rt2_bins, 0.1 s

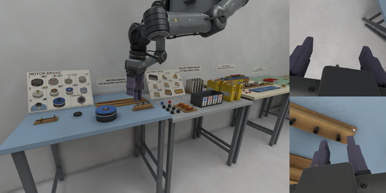R 300 -240 922, 0 0 -100, 100 9 0, 32. L 587 6 1095, 3 -12 -99, -94 -34 1, 82. Base. Camera 984 382 1238, -74 -60 -31, -63 78 0

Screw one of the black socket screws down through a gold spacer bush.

0 128 128 122 128 128 128 168 128 128 128 128 128 128 33 128 128 128
